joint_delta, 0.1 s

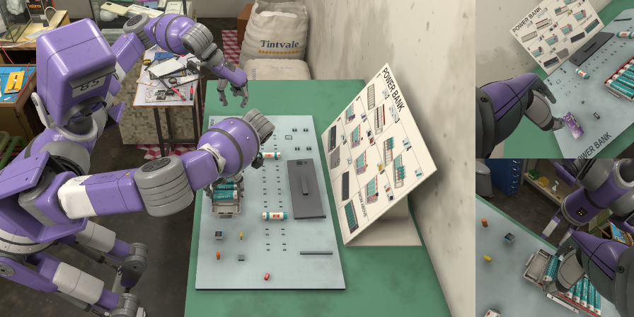R joints 148 19 -113 82 -40 96 55, 466 -60 47, 14 0 -99, -99 0 -14, 39, tips 15 10 124, 15 85 126, 6 45 63, -10 43 55. L joints 151 73 -95 122 85 -75 41, 486 252 111, 0 0 -100, -98 18 0, 23, tips 15 -20 125, 15 -73 126, 6 -44 74, -10 -40 67. Torso joints 341. Base. Camera 509 -857 911, -1 73 -68, 100 0 -1

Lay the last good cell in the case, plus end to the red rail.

R491495500484508514494484t501515498i501486499m500500500r500500500 L500500500499500500500501t500500500i500500499m500500500r500500500 B500500500
